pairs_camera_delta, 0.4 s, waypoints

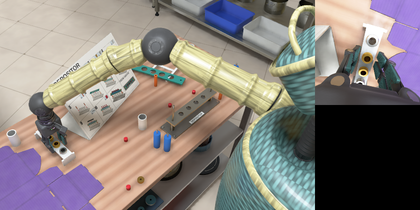R -419 155 1291, -2 69 73, -71 51 -49, 48. Base. Camera 1106, 2 -69 -72

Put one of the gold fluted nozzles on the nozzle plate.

position x=+0 y=-1 z=+0 rotation rx=+0.0 ry=-0.6 rz=-0.6 grip=-40
